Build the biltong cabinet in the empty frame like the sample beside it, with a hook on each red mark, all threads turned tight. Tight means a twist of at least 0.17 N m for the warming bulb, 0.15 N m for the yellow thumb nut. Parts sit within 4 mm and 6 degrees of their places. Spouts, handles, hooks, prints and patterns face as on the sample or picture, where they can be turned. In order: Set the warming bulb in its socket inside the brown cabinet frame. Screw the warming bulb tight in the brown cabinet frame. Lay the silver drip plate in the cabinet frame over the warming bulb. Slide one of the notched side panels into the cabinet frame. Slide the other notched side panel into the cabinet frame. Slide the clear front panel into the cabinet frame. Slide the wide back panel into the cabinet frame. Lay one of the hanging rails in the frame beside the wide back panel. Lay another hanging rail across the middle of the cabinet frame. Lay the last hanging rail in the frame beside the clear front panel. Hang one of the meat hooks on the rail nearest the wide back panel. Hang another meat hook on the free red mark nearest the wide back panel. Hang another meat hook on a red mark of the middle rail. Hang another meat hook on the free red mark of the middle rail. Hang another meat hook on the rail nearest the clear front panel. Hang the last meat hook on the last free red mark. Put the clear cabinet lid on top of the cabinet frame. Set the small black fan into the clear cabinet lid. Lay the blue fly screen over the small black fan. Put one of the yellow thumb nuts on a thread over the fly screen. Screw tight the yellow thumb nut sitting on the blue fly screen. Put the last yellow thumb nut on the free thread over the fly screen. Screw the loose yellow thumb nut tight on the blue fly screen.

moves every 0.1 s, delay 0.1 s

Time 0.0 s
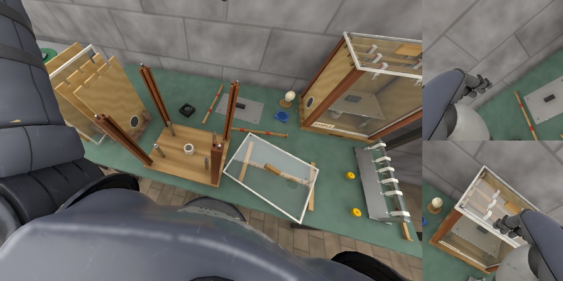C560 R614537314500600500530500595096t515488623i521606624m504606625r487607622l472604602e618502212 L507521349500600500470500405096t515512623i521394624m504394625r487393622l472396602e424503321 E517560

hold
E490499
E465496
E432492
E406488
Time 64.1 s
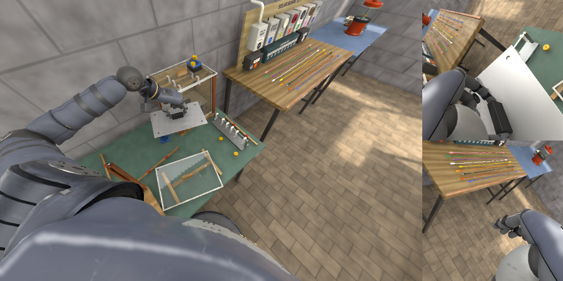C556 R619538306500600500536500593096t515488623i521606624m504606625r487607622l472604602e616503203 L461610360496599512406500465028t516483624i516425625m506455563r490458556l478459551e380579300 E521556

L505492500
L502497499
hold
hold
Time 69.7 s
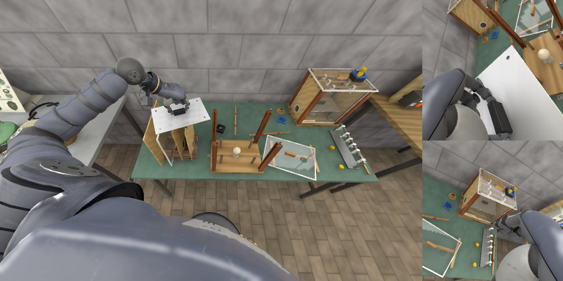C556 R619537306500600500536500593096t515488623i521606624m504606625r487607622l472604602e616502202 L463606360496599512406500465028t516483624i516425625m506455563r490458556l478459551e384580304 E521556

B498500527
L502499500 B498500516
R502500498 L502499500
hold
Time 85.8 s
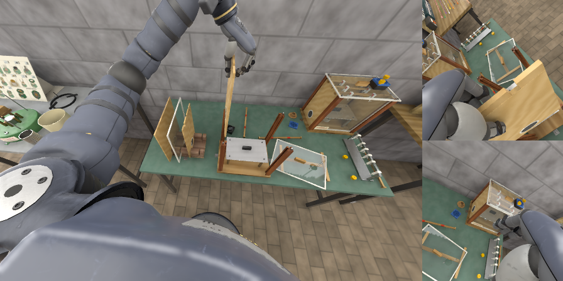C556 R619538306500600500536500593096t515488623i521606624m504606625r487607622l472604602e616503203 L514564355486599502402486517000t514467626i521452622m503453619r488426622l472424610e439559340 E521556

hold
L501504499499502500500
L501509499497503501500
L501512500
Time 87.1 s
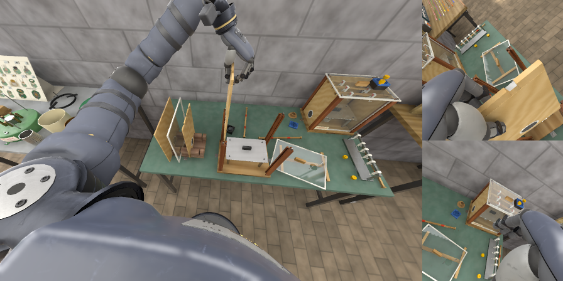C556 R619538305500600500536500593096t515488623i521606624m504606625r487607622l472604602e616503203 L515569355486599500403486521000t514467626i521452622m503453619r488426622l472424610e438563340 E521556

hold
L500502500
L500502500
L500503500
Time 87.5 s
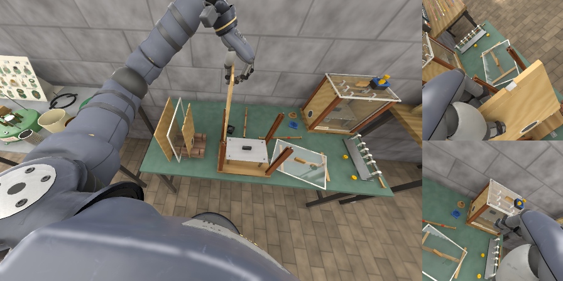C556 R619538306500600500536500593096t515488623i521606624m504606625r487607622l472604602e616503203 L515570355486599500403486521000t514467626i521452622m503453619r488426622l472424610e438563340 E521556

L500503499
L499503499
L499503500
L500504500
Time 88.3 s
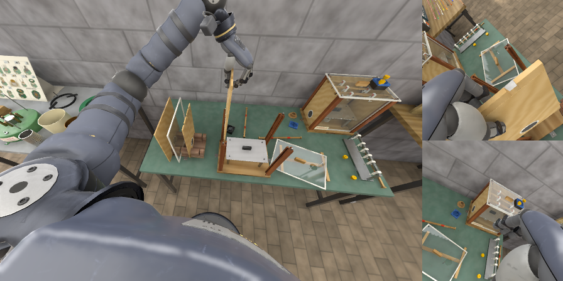C556 R619538305500600500536500593096t515488623i521606624m504606625r487607622l472604602e616503203 L515574355486599500403486521000t514467626i521452622m503453619r488426622l472424610e437565339 E521556

hold
hold
L500507499
L500517499
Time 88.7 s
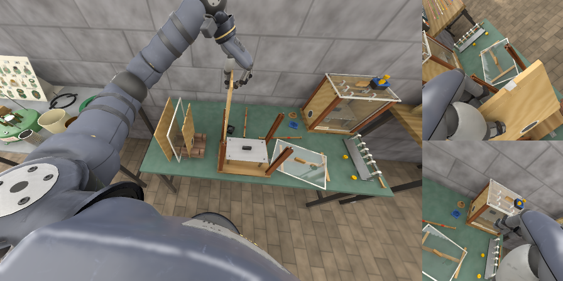C556 R619538305500600500536500593096t515488623i521606624m504606625r487607622l472604602e616503203 L515575355486599500403486521000t514467626i521452622m503453619r488426622l472424610e437566339 E521556

L500528500
L499536500
L499541500
L500543500
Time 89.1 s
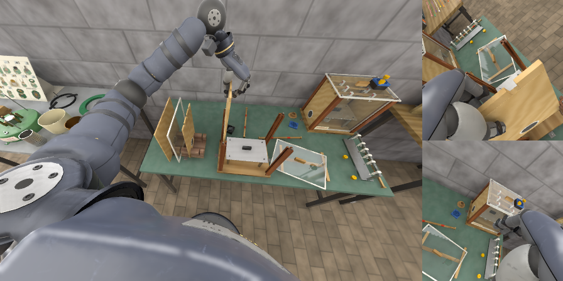C556 R619538306500600500536500593096t515488623i521606624m504606625r487607622l472604602e616503203 L515586355486599500403486521000t514467626i521452622m503453619r488426622l472424610e435572338 E521556

L500544499
L500544499
L500543500
L500543500
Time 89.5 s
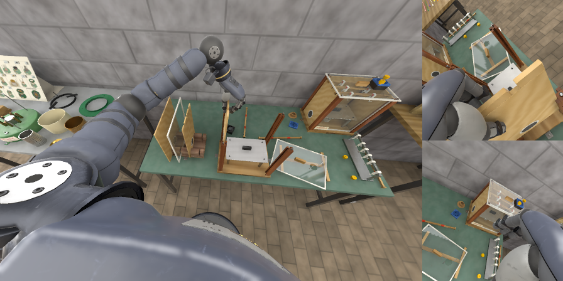C556 R619538305500600500536500593096t515488623i521606624m504606625r487607622l472604602e616503203 L515605355486599500403486521000t514467626i521452622m503453619r488426622l472424610e431582334 E521556

L500544500e495515492
L500544500
L500542500500500500500
L500539499
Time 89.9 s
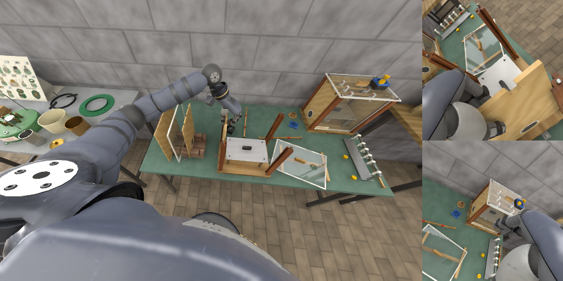C556 R619538305500600500536500593096t515488623i521606624m504606625r487607622l472604602e616503203 L515624355486599500403486521000t514467626i521452622m503453619r488426622l472424610e429589330 E521556

L500531499
L500523499
L500514500
L499509500
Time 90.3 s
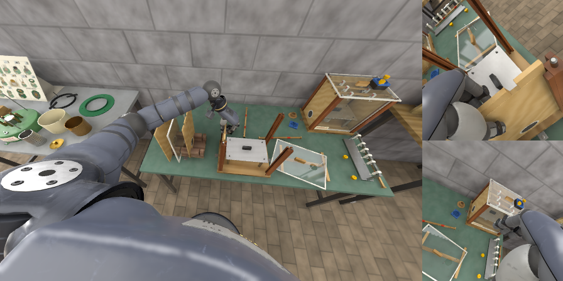C556 R619538305500600500536500593096t515488623i521606624m504606625r487607622l472604602e616503203 L515638355486599500403486521000t514467626i521452622m503453619r488426622l472424610e430594327 E521556

L500506500
L500505500
L500503500
hold
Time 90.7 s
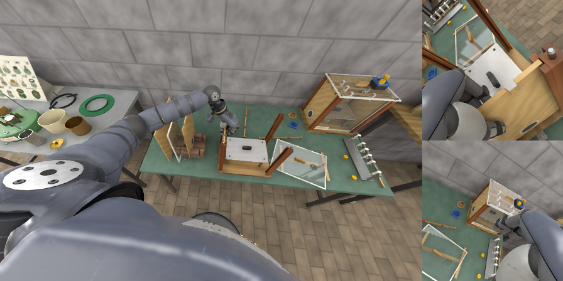C556 R619538305500600500536500593096t515488623i521606624m504606625r487607622l472604602e616503203 L515642355486599500403486521000t514467626i521452622m503453619r488426622l472424610e430596326 E521556

hold
Lt498493498i500501500m500499501
Lt499498499m500499500
Lt500501500i500499500r500499500l500499500
Lt500502500i500499499m500499499r500497500l500497500
Lt500502500i500497500m499497500r500496500l500496500
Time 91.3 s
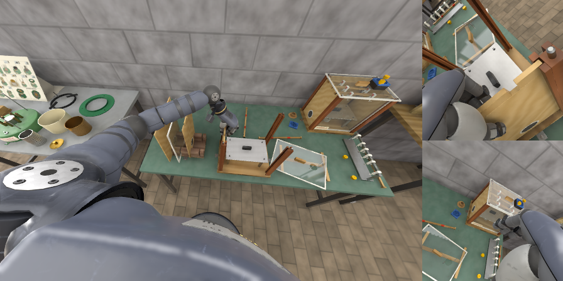C556 R619538306500600500536500593096t515488623i521606624m504606625r487607622l472604602e616503203 L515642355486599500403486521003t514469626i521450623m503452620r488425622l472424610e430596326 E521556

Lt500503499i500497500
Li500498500m500499500r500501500l500501500
Lt500500499i500498501m500497502r500504500l500503500
Lt500497499i500496502m500494504r500506500l500505500
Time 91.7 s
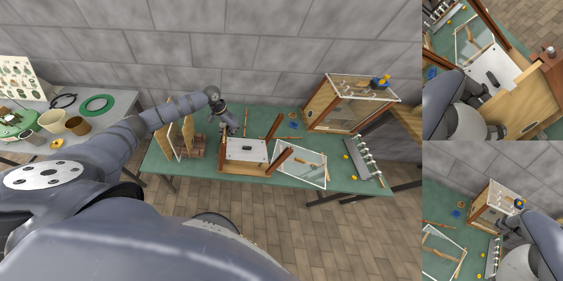C556 R619538306500600500536500593096t515488623i521606624m504606625r487607622l472604602e616503203 L515642355486599500403486521008t514472626i521447622m503449619r488422622l472420610e430596326 E521556

Lt500496499i500495502m500493504r500507500l500505500
Lt500496499m500494503r500507500l500506500
Li500497501m501497502r500507500l500506500
Lt501497500r500507500l500506500
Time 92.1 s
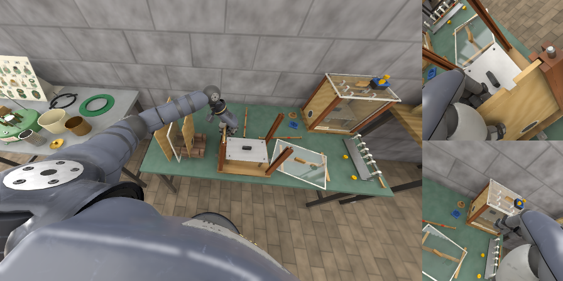C556 R619538306500600500536500593096t515488623i521606624m504606625r487607622l472604602e616503203 L515642355486599500403486521012t515469625i521442625m503443624r488430622l472427610e430596326 E521556

L500499499t501503500i500493501m501494501r500501500l501500500
L500492499t501505500i500493500m500493500l500499500
L500484500l500500499
L500476501m500497500
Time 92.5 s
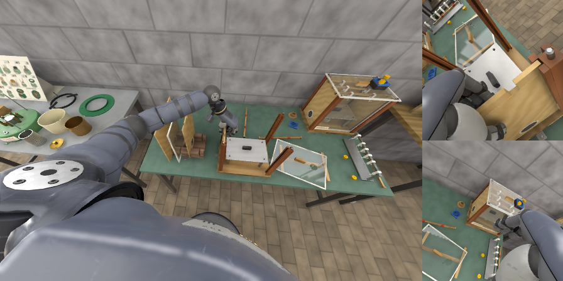C556 R619538306500600500536500593096t515488623i521606624m504606625r487607622l472604602e616503203 L515641355486599500403486521019t515471625i521436625m504437625r488434622l473430610e430595326 E521556

L500471500i500499500l500501500
L500468500
L499468500
L495469501t499500500
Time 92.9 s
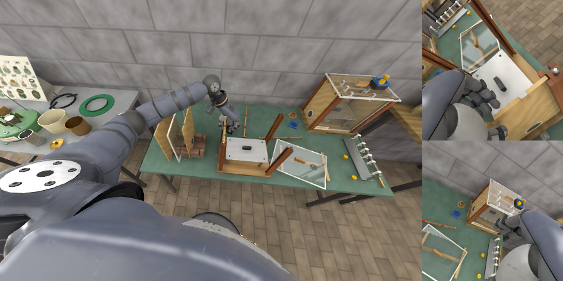C556 R619538306500600500536500593096t515488623i521606624m504606625r487607622l472604602e616503203 L515629355486599500403486521024t516473625i521434625m504434625r488433622l472431609e429591329 E521556

L490471503
L479478507
L467487511500499500500
L458492514501499500500
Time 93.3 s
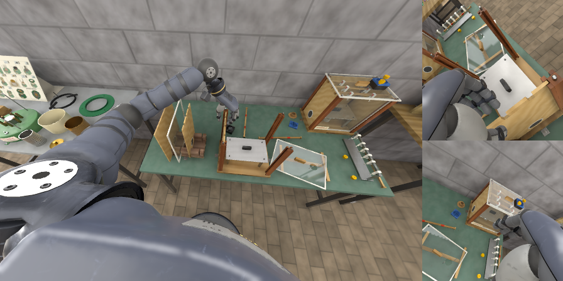C556 R619538306500600500536500593096t515488623i521606624m504606625r487607622l472604602e616503203 L510617356486599500403486521024t515473625i521434625m504434625r488433622l472431609e426587331 E521556

L453495516
L452496517501499500500
L453497517e469489490
L454499518501499500500e472489490
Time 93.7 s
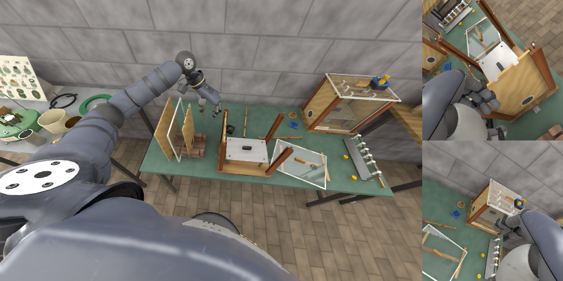C556 R619538306500600500536500593096t515488623i521606624m504606625r487607622l472604602e616503203 L491615363486599501403486519024t515473625i521434625m504434625r488433622l472431609e413583327 E521556

L456501518e476491490
L463506515
L471510512
L483512508
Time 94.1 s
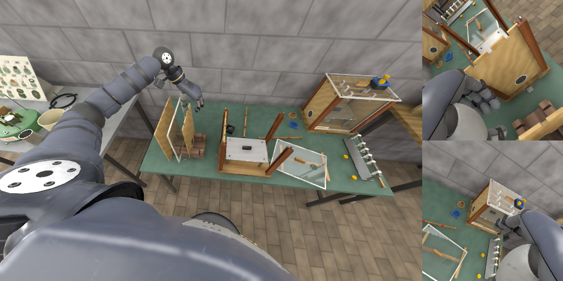C556 R619537306500600500536500593096t515488623i521606624m504606625r487607622l472604602e616503203 L472615371486599502403486518024t515473625i521434625m504434625r488433622l472431609e402579323 E521556

L492512504
L498507501
L500502500501499500500
hold
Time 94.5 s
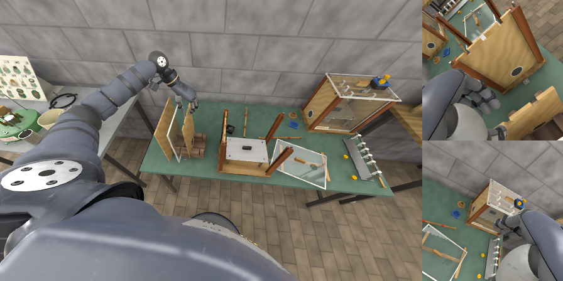C556 R619537305500600500536500593096t515488623i521606624m504606625r487607622l472604602e616503203 L467620373486599502403486518024t515473625i521434625m504434625r488433622l472431609e401580321 E521556

L500500499
L500502499
L500509500
L500517500
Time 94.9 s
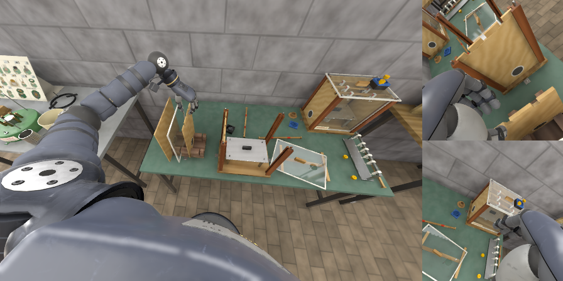C556 R619537306500600500536500593096t515488623i521606624m504606625r487607622l472604602e616503203 L467620373486599503402486517024t515473625i521434625m504434625r488433622l472431609e400580321 E521556

L500526500
L500531500
L500533499
L500530500
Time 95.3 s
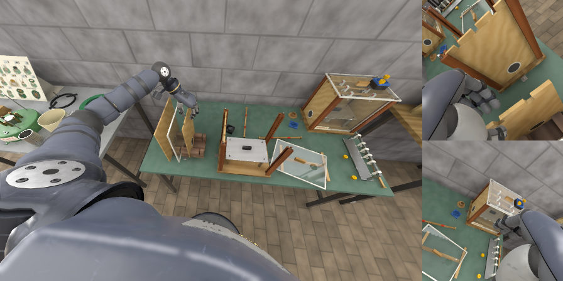C556 R619537306500600500536500593096t515488623i521606624m504606625r487607622l472604602e616503203 L467630373486599502402486517024t515473625i521434625m504434625r488433622l472431609e401584320 E521556

L500524500
L500517499
L500512500
L500510500
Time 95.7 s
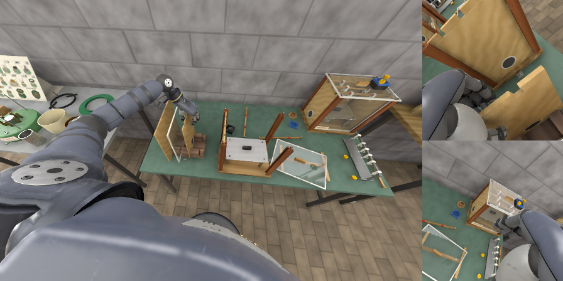C556 R619537305500600500536500593096t515488623i521606624m504606625r487607622l472604602e616503203 L467641373486599502402486517024t515473625i521434625m504434625r488433622l472431609e402588318 E521556

L500506500
hold
hold
Lt501492500i500508500m500508500r500493499l500493500
Lt502486499i500512498m500513496
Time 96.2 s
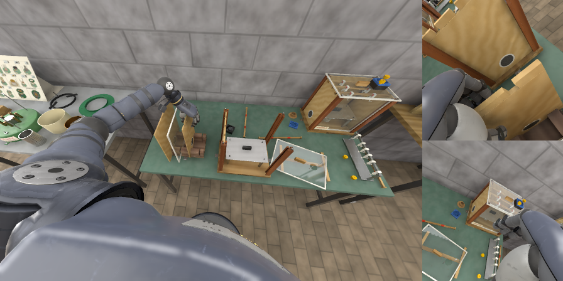C556 R619537306500600500536500593096t515488623i521606624m504606625r487607622l472604602e616503203 L467644373486599503402486517024t515473625i521434625m504434625r488433622l472431609e402589318 E521556

Li500513497m501514495r500494500
Li500512496m501511495
Lt500494499i499513496m501509497
Lt500489498i499513496m500512496
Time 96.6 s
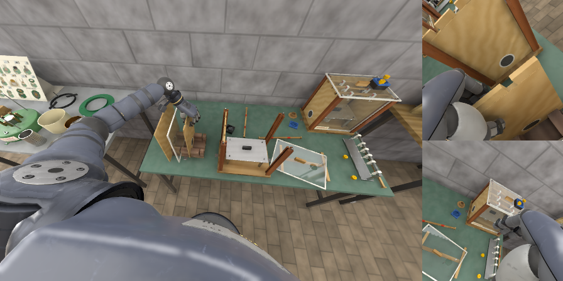C556 R619537306500600500536500593096t515488623i521606624m504606625r487607622l472604602e616503203 L467644373486599503402486517002t516464625i521446623m505447621r488426622l472424609e402589318 E521556

Lt500483496i499513495m500512495
Lt500476493i499516491m501513493
Lt501470489i498514492m501511492
Lt500470488m500510491
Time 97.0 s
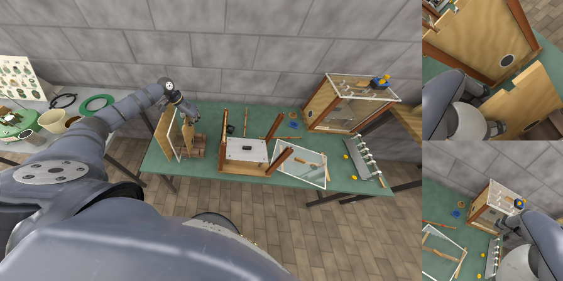C556 R619537306500600500536500593096t515488623i521606624m504606625r487607622l472604602e616503203 L467643373486599503402486517000t516467626i521451623m505452621r488426622l472424609e402589318 E521556

hold
hold
L500491500
L500482500
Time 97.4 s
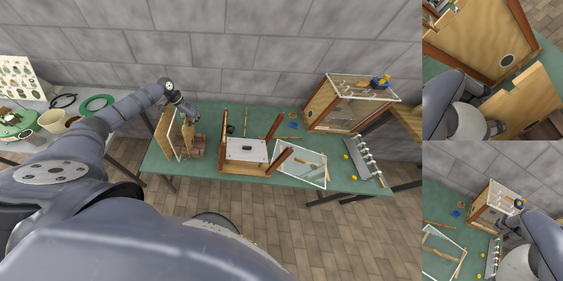C556 R619537306500600500536500593096t515488623i521606624m504606625r487607622l472604602e616503203 L467644373486599503402486517000t516466626i522451623m504452620r488426622l472424609e402589318 E521556

L500472500
L500467499
L500462499
L501460499
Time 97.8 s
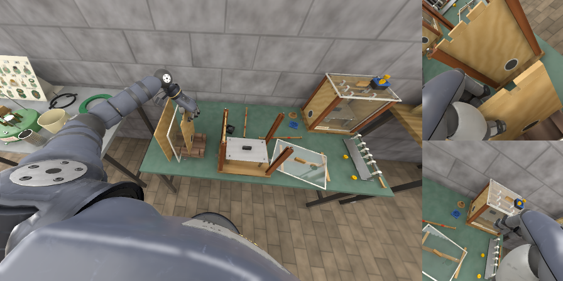C556 R619537305500600500536500593096t515488623i521606624m504606625r487607622l472604602e616503203 L467633373486599503403486517000t516466626i522451623m504452620r488426622l472424609e401585319 E521556

L504454499e500482509
L508449498
L514448497
L520449495
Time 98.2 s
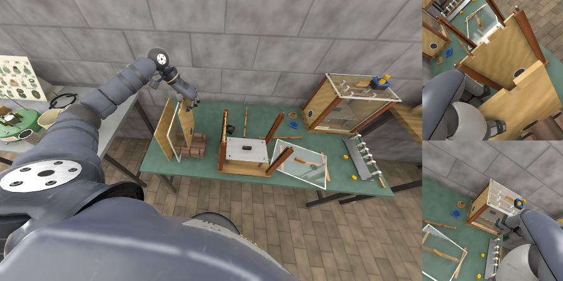C556 R619537306500600500536500593096t515488623i521606624m504606625r487607622l472604602e616503203 L469614372486599503402486517000t516466626i522451623m504452620r488426622l472424609e401578322 E521556

L524450494
L528453493
L532456492
L535458491
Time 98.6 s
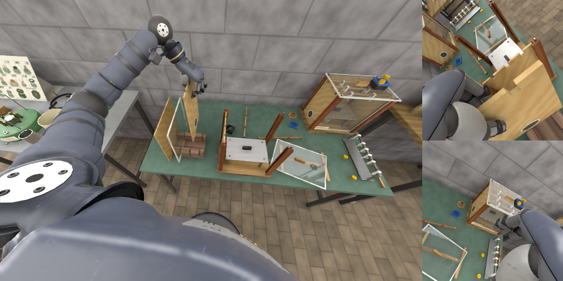C556 R619538306500600500536500593096t515488623i521606624m504606625r487607622l472604602e616503203 L479593370486599503402486517000t516466626i522451623m504452620r488426622l472424609e409573329 E521556

L537460491
L538461491
L539461490
L539462489
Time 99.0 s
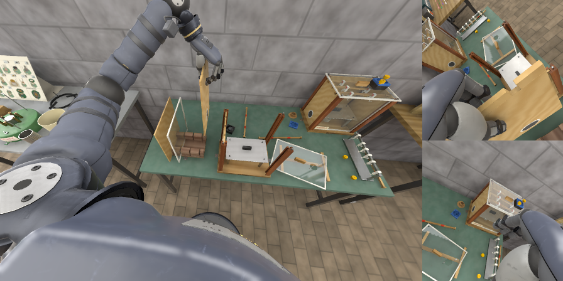C556 R619538305500600500536500593096t515488623i521606624m504606625r487607622l472604602e616503203 L495575366486599502402486517000t516466626i522451623m504452620r488426622l472424609e423566337 E521556

L541466489
L544470489e539476507
L548477488e540478504
L551484489e542480502
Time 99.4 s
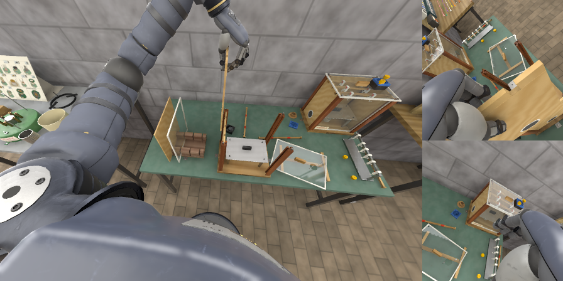C556 R619538306500600500536500593096t515488623i521606624m504606625r487607622l472604602e616503203 L513561361486599502403486517000t516466626i522451623m504452620r488426622l472424609e440556341 E521556

L553491489
L554495489
L554498489e540480494
L553501489e539481491
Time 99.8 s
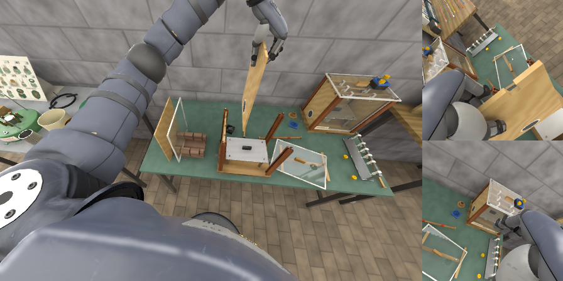C556 R619538305500600500536500593096t515488623i521606624m504606625r487607622l472604602e616503203 L535556357486599502402486517000t516466626i522451623m504452620r488426622l472424609e458548340 E521556

L553502490e542486487
L553505490e547488484
L554506490e546483480
L552508490e544481476
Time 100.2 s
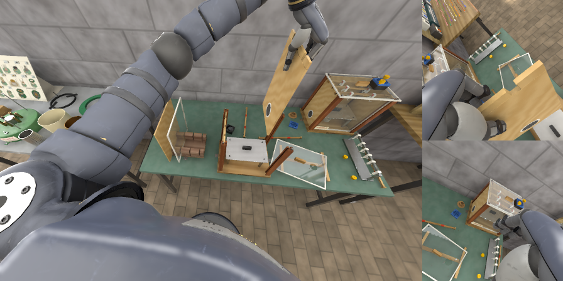C556 R619538306500600500536500593096t515488623i521606624m504606625r487607622l472604602e616503203 L559557352486599502403486517000t516466626i522451623m504452620r488426622l472424609e477541335 E521556

L546509491e541480473
L537510493e537484472
L524510497e525491480
L513509499e513497491
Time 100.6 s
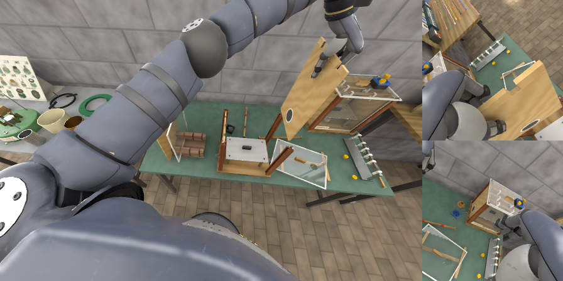C556 R619537306500600500536500593096t515488623i521606624m504606625r487607622l472604602e615502204 L578560348486599502403485517000t516466626i522451623m504452620r488426622l472424609e494533323 E521556

L504506501e505499498
hold
hold
hold
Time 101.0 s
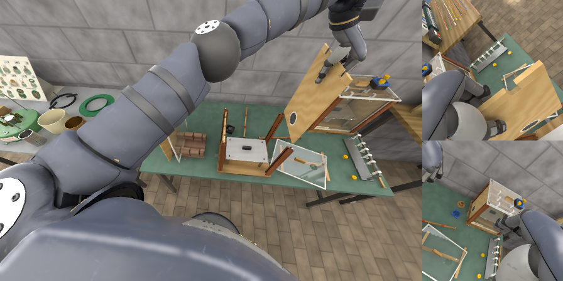C556 R619538305500600500536500593096t515488623i521606624m504606625r487607622l472604602e616503203 L582564348486599502402486517000t516466626i522451623m504452620r488426622l472424609e498533320 E521556

hold
hold
L499499499
hold
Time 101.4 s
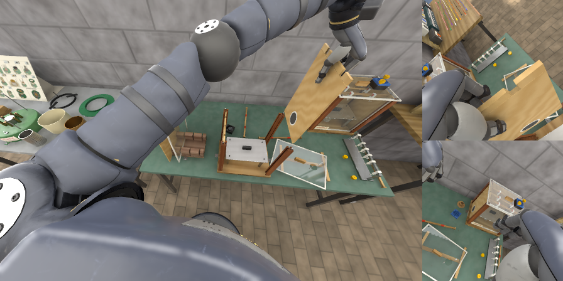C556 R619537306500600500536500593096t515488623i521606624m504606625r487607622l472604602e616503204 L582564348486599503402486517000t516466626i522451623m504452620r488426622l472424609e498533320 E521556

hold
hold
hold
L500504499499501501500
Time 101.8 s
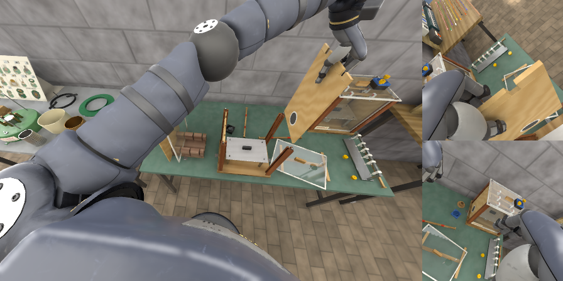C556 R619537305500600500536500593096t515488623i521606624m504606625r487607622l472604602e616503203 L582564348487599503402486517000t516466626i522451623m504452620r488426622l472424609e497533320 E521556

L500510499498501501500
L500512500
L500510500e498501503
L500505500
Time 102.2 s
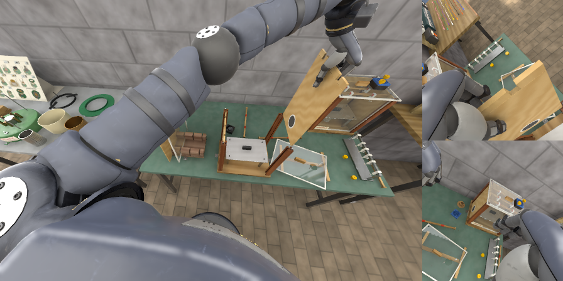C556 R619537306500600500536500593096t515488623i521606624m504606625r487607622l472604602e616503203 L582568348486599501403486518000t516466626i522451623m504452620r488426622l472424609e498535320 E521556

hold
hold
hold
L499500500
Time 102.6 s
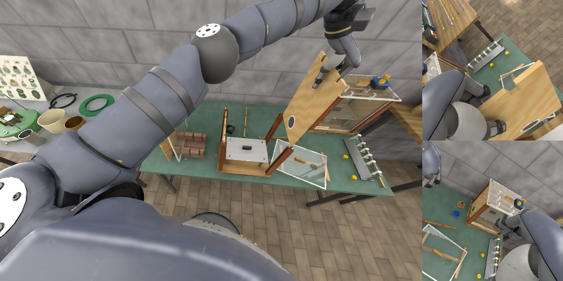C556 R619537306500600500536500593096t515488623i521606624m504606625r487607622l472604602e616503203 L582569348486599501403486518000t516466626i522451623m504452620r488426622l472424609e498534321 E521556

L499501500
L499502501
hold
L500501500
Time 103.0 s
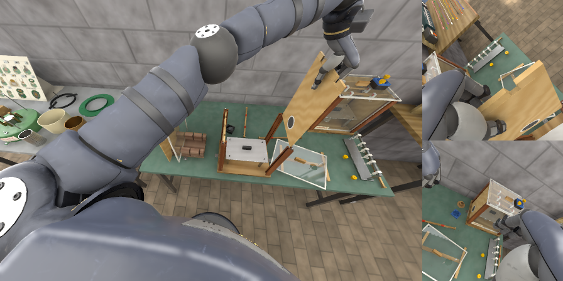C556 R619537305500600500536500593096t515488623i521606624m504606625r487607622l472604602e616503203 L582569348486599501403486518000t516466626i522451623m504452620r488426622l472424609e497535321 E521556

L500502499
L500503499
L499502500
L499502500
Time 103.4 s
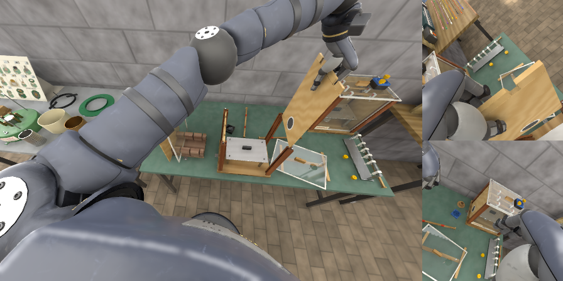C556 R619537306500600500536500593096t515488623i521606624m504606625r487607622l472604602e616503203 L582571348486599501403486518000t516466626i522451623m504452620r488426622l472424609e497535321 E521556

L499503500
L500504499
L500504499
L500504500
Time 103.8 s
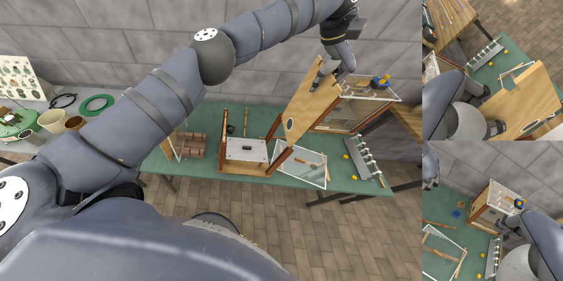C556 R619537305500600500536500593096t515488623i521606624m504606625r487607622l472604602e616503203 L582572348486599501403486518000t516466626i522451623m504452620r488426622l472424609e496536322 E521556

L499504500
L499503500
hold
L500500500
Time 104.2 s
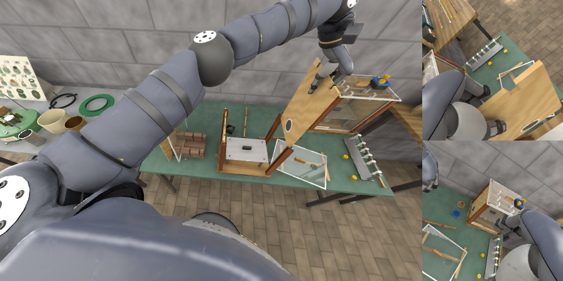C556 R619537305500600500536500593096t515488623i521606624m504606625r487607622l472604602e616503203 L582574348486599501403486518000t516466626i522451623m504452620r488426622l472424609e496537323 E521556

hold
L500499499
L500500499
L499507500
L499517500
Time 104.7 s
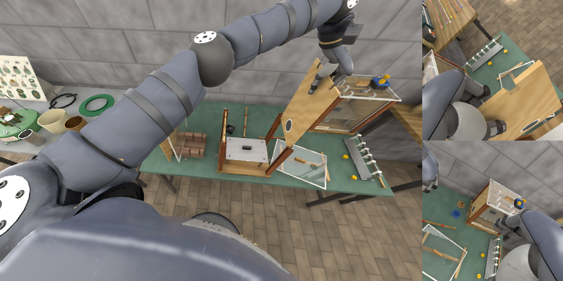C556 R619537306500600500536500593096t515488623i521606624m504606625r487607622l472604602e616503203 L582574348486599501403486518000t516466626i522451623m504452620r488426622l472424609e496538323 E521556

L499527500
L500536500
L500541500
L500543500
